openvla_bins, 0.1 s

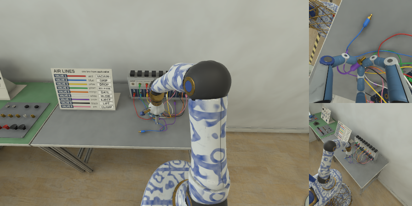R 10 96 772, -1 67 74, -7 -74 67, 10, tips 0 -17 133, 9 8 131, -8 6 130. Base. Head 0 48. Camera 1594, 0 -67 -74

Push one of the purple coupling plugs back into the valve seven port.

131 124 126 127 146 149 0 128 128 128 128 128 128 128 128 128 128 128 128 128 128
